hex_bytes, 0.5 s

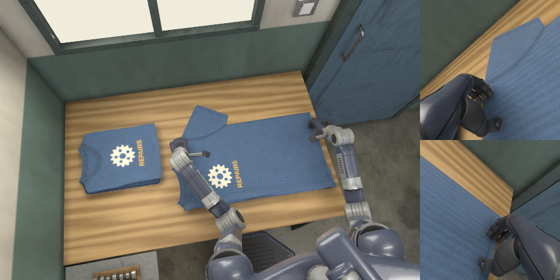R 504 1298 587, 0 100 1, -17 -1 99, 45, tips 15 17 124, 21 77 125, 5 77 125, -12 78 122, -28 79 110. L -96 1299 487, 0 100 0, 17 0 -99, 45, tips 15 -17 124, 21 -77 125, 4 -77 125, -13 -77 122, -27 -80 110. Base. Camera 1314, 1 92 39, 100 -2 0

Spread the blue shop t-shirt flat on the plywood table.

8027C87FF800800800AF38038408008007BD8007F679A7FE8007988017FF7B8800805846801800800800B1E8017C980180085A80080186F7FA80086A8007FF848800800800800
